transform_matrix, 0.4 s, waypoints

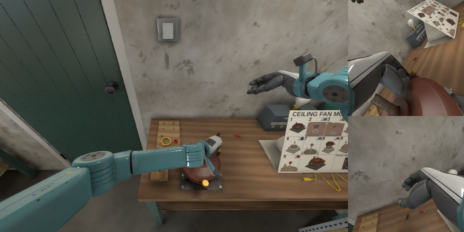R 552 -284 381, 44 63 -64, 82 -58 0, 34, tips 15 22 124, 24 72 126, 7 71 125. L 472 -190 97, 19 -29 -94, -73 60 -33, 0, tips 21 -44 80, 18 -43 123, 6 -44 74. Base. Head 0 43. Camera 136 0 631, 73 0 -68, 0 -100 0
right matrix: 0.370 0.818 0.441 0.552 0.524 -0.575 0.628 -0.284 0.767 -0.002 -0.641 0.381; gripper: 0.034; thumb: 0.015 0.022 0.124; index: 0.024 0.072 0.126; middle: 0.007 0.071 0.125
left matrix: -0.658 -0.727 0.193 0.472 -0.747 0.600 -0.286 -0.190 0.092 -0.333 -0.938 0.097; gripper: 0.000; thumb: 0.021 -0.044 0.080; index: 0.018 -0.043 0.123; middle: 0.006 -0.044 0.074
base: 0.000 0.000 0.000
head: -0.002 0.750

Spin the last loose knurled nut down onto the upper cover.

right matrix: 0.371 0.818 0.440 0.553 0.524 -0.576 0.628 -0.284 0.767 -0.003 -0.642 0.380; thumb: 0.015 0.022 0.125
left matrix: -0.658 -0.728 0.193 0.476 -0.748 0.600 -0.284 -0.188 0.091 -0.331 -0.939 0.097; thumb: 0.022 -0.044 0.080; index: 0.017 -0.048 0.124; middle: 0.006 -0.043 0.074
head: -0.003 0.748
